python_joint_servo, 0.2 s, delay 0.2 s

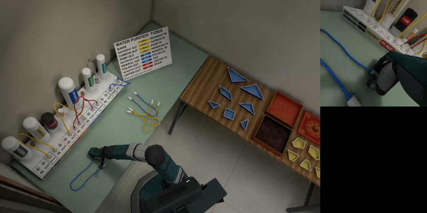R joints -36 21 123 0 14, 460 317 -4, -9 12 -99, 91 41 -3, 1, tips 17 35 105, 19 58 108, 6 44 68. Torso joints 480. Base. Camera -12 351 1580, 32 -33 -89, -56 -82 11
arm.servo_j([-0.624, 0.365, 2.142, 0.008, 0.253])
arm.gripper.move(0.001)
arm.move_thumb(0.017, 0.035, 0.105)
arm.move_index(0.019, 0.058, 0.108)
arm.move_middle(0.006, 0.044, 0.068)
torso.move(0.480)
base.move(0.000, 0.000, 0.000)

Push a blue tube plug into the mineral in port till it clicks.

arm.servo_j([-0.623, 0.364, 2.142, 0.008, 0.252])
arm.gripper.move(0.000)
arm.move_thumb(0.020, 0.049, 0.097)
arm.move_index(0.022, 0.042, 0.099)
arm.move_middle(0.006, 0.044, 0.063)
